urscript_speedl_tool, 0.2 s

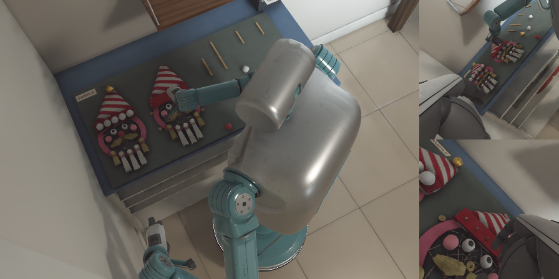R -160 1486 780, 3 100 -1, -46 2 89, 27, tips 16 18 107, 16 76 108, 6 44 75. L -168 1272 214, 0 100 0, 29 0 -96, 96, tips 15 12 123, 21 -106 124, 4 -106 125. Base. Camera 1553, -2 92 39, 100 2 0

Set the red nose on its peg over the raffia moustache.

speedl(in_tool([0.000, 0.000, 0.000, 0.00, 0.00, 0.00]), a=5) # right
rq_move(127) # right
set_thumb([0.005, -0.070, 0.076]) # right
set_index([0.010, 0.092, 0.078]) # right
set_middle([-0.010, 0.065, 0.170]) # right
speedl(in_tool([0.000, 0.000, 0.000, 0.00, 0.00, 0.00]), a=5) # left
rq_move(0) # left
set_thumb([0.000, 0.000, 0.000]) # left
set_index([0.000, 0.000, 0.000]) # left
set_middle([0.000, 0.000, 0.000]) # left
set_base([0.000, 0.000, 0.00])
